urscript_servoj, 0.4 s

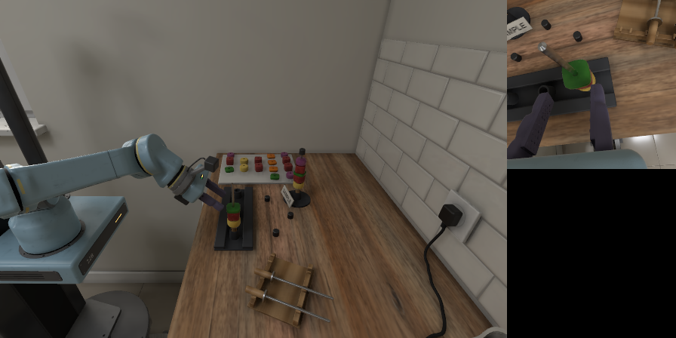R joints 69 64 97 124 88 -68 90, 586 -83 128, 74 1 -67, 1 -100 0, 44. Torso joints 497. Camera 669 -560 503, 0 87 -50, 100 0 1
servoj([1.2034, 1.1199, 1.6885, 2.1579, 1.5426, -1.1789, 1.5632])
rq_move(99)
set_torso([0.497])

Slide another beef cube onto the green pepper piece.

servoj([1.0924, 1.0638, 1.6644, 2.1962, 1.5319, -1.2278, 1.7296])
rq_move(113)
